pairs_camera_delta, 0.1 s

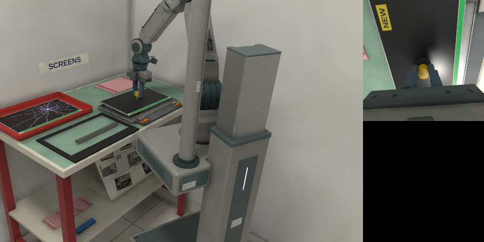R -200 -125 1561, -13 88 46, 81 36 -47, 24. Base. Camera 669, 8 -89 -45

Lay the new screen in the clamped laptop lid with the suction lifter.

position x=+0 y=+4 z=+2 rotation rx=+0.0 ry=-0.2 rz=+0.4 grip=-10 | base forward=+0 left=+0 turn_left=+0.0
